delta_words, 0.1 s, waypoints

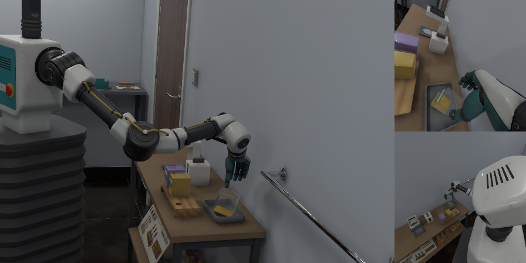R 165 617 1657, -8 100 3, 30 -1 95, 65, tips 15 7 125, 21 87 125, 4 87 125, -13 88 122, -27 88 109. Base. Camera 751, 2 26 97, 100 -8 0

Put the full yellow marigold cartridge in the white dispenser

R left 12 up 27 away 5 cw 1 close 1t500500500i500500500m500501500r500500500l500501500 B500500500
